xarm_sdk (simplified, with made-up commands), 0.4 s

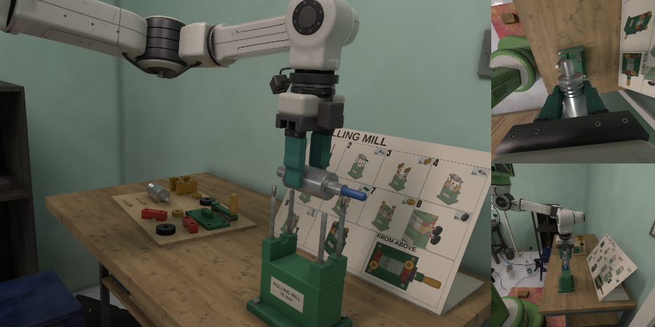R 167 -511 239, 0 0 -100, 33 -94 0, 41. Base. Camera -355 -210 393, 91 -35 -23, -35 -93 4
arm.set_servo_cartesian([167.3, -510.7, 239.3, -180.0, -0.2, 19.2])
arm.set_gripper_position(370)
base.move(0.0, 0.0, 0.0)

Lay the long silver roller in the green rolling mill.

arm.set_servo_cartesian([168.3, -511.0, 232.6, -179.9, 0.6, 19.2])
arm.set_gripper_position(9)
base.move(0.2, -0.1, 0.0)
